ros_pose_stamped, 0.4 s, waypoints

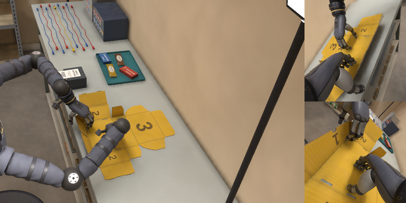R 599 -85 17, 2 0 -100, -1 100 0, 58, tips 14 9 124, 21 83 125, 4 81 125, -12 83 122, -27 85 109. L 475 41 43, -5 3 -100, -82 58 5, 72, tips 15 -4 124, 21 -91 125, 4 -90 125, -13 -91 122, -27 -90 109. Base. Camera 215 -1194 1260, 36 68 -64, 92 -39 10
right_pose: {position: {x: 0.5987, y: -0.0846, z: 0.0169}, orientation: {x: -0.003, y: 1.000, z: 0.002, w: 0.008}}
right_gripper: {position: 0.0576}
right_thumb: {thumb_x: 0.0144, thumb_y: 0.0094, thumb_z: 0.1241}
right_index: {index_x: 0.0208, index_y: 0.0827, index_z: 0.1249}
right_middle: {middle_x: 0.0040, middle_y: 0.0814, middle_z: 0.1249}
right_ring: {ring_x: -0.0124, ring_y: 0.0828, ring_z: 0.1217}
right_little: {little_x: -0.0273, little_y: 0.0848, little_z: 0.1090}
left_pose: {position: {x: 0.4753, y: 0.0406, z: 0.0434}, orientation: {x: 0.460, y: -0.888, z: -0.024, w: 0.013}}
left_gripper: {position: 0.0718}
left_thumb: {thumb_x: 0.0149, thumb_y: -0.0037, thumb_z: 0.1243}
left_index: {index_x: 0.0208, index_y: -0.0906, index_z: 0.1255}
left_middle: {middle_x: 0.0040, middle_y: -0.0904, middle_z: 0.1252}
left_ring: {ring_x: -0.0126, ring_y: -0.0910, ring_z: 0.1217}
left_little: {little_x: -0.0269, little_y: -0.0895, little_z: 0.1090}
base: {forward: 0.0000, left: 0.0000, turn_left: 0.000}

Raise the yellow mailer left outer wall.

right_pose: {position: {x: 0.5985, y: -0.0882, z: -0.0040}, orientation: {x: -0.004, y: 1.000, z: 0.000, w: 0.000}}
right_gripper: {position: 0.0547}
right_thumb: {thumb_x: 0.0154, thumb_y: 0.0137, thumb_z: 0.1240}
right_index: {index_x: 0.0206, index_y: 0.0832, index_z: 0.1259}
right_middle: {middle_x: 0.0040, middle_y: 0.0805, middle_z: 0.1254}
right_ring: {ring_x: -0.0125, ring_y: 0.0826, ring_z: 0.1217}
right_little: {little_x: -0.0272, little_y: 0.0858, little_z: 0.1091}
left_pose: {position: {x: 0.5167, y: 0.0403, z: 0.0458}, orientation: {x: 0.449, y: -0.893, z: -0.017, w: 0.014}}
left_gripper: {position: 0.0715}
left_thumb: {thumb_x: 0.0150, thumb_y: -0.0036, thumb_z: 0.1243}
left_index: {index_x: 0.0208, index_y: -0.0906, index_z: 0.1253}
left_middle: {middle_x: 0.0039, middle_y: -0.0911, middle_z: 0.1252}
left_ring: {ring_x: -0.0126, ring_y: -0.0908, ring_z: 0.1217}
left_little: {little_x: -0.0277, little_y: -0.0928, little_z: 0.1077}
base: {forward: 0.0000, left: 0.0000, turn_left: -0.001}
